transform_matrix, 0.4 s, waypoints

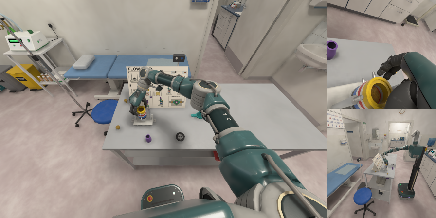R 561 54 980, 0 1 -100, -64 77 0, 64, tips 15 5 124, 24 83 125, 6 84 126, -10 42 57, -22 40 52. Base. Head -10 52. Camera 130 -15 1514, 61 -11 -79, -17 -98 0
matrix: -0.772 -0.636 0.001 0.561 -0.636 0.772 0.007 0.054 -0.005 0.005 -1.000 0.980; gripper: 0.064; thumb: 0.015 0.005 0.124; index: 0.024 0.083 0.125; middle: 0.006 0.084 0.126; ring: -0.010 0.042 0.057; little: -0.022 0.040 0.052
base: 0.000 0.000 0.000
head: -0.174 0.899

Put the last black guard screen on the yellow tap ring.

matrix: -0.772 -0.636 0.001 0.560 -0.636 0.772 0.007 0.053 -0.005 0.005 -1.000 1.017; gripper: 0.087; thumb: 0.015 -0.005 0.124; index: 0.024 0.098 0.125; middle: 0.006 0.098 0.125; ring: -0.010 0.040 0.065; little: -0.021 0.039 0.058
